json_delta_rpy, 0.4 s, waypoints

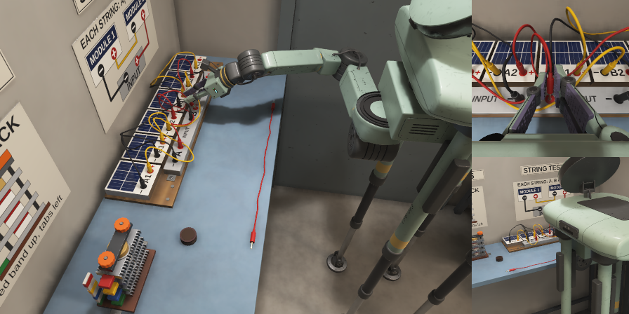R 763 -213 80, 81 -5 -59, -6 -100 0, 11. Camera 499 699 806, 8 -67 -74, -99 -12 -1

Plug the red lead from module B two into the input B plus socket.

{"arm": {"position": {"x": -10.8, "y": 0.6, "z": 0.9}, "rotation": {"roll": 0.5, "pitch": 6.5, "yaw": 0.1}, "grip": 0.02}}
